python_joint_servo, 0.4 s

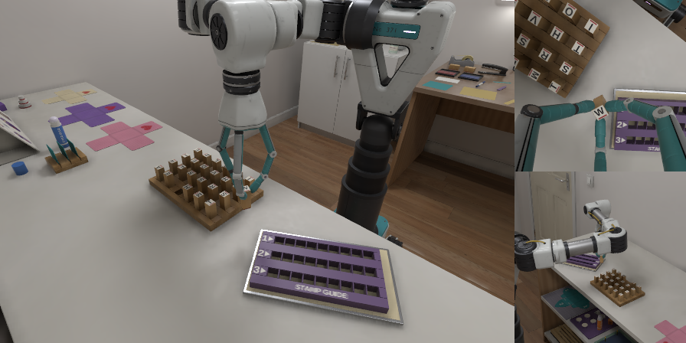R joints 103 34 -91 105 96 -91 -16, 593 -84 120, 0 0 -100, 3 100 0, 17, tips 0 -16 199, 12 7 199, -13 8 199. Torso joints 277. Base. Camera 950 220 477, -66 -51 -56, -61 79 0
arm.servo_j([1.790, 0.586, -1.592, 1.840, 1.677, -1.587, -0.288])
arm.gripper.move(0.017)
arm.move_thumb(0.000, -0.016, 0.199)
arm.move_index(0.012, 0.007, 0.199)
arm.move_middle(-0.013, 0.008, 0.199)
torso.move(0.277)
base.move(0.000, 0.000, 0.000)

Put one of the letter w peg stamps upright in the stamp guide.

arm.servo_j([1.794, 0.459, -1.609, 1.794, 1.679, -1.555, 0.247])
arm.gripper.move(0.002)
arm.move_thumb(0.000, -0.011, 0.198)
arm.move_index(0.008, 0.005, 0.198)
arm.move_middle(-0.008, 0.003, 0.197)
